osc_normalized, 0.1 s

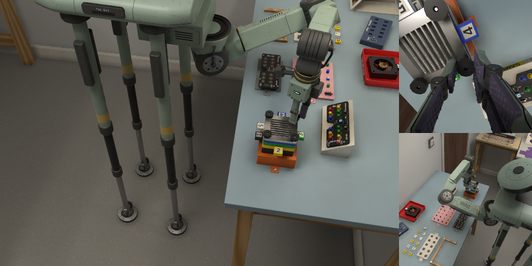R 523 -228 133, 0 0 -100, 37 93 0, 22. Base. Camera 443 -1081 1025, -15 63 -77, 97 22 0

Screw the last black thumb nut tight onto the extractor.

[0.000, 0.000, 0.000, 0.000, 0.000, -0.360, 0.73, 0.000, 0.000, 0.000]
